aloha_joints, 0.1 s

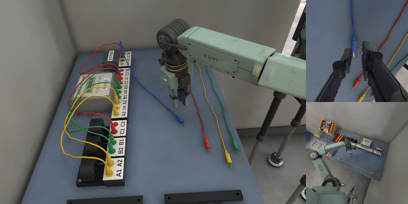R joints -42 109 85 110 64 88 14, 639 -131 94, -10 -4 -99, -99 -13 11, 18. Torso joints 620. Base. Camera 924 365 617, -27 -69 -68, -91 41 -6
[-0.735, 1.897, 1.480, 1.922, 1.121, 1.541, 0.247, 0.15, 0.620, 0.000, 0.000, 0.000]

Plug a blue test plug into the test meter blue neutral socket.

[-0.697, 1.868, 1.518, 1.993, 1.269, 1.551, 0.158, 0.15, 0.621, 0.000, 0.000, 0.000]
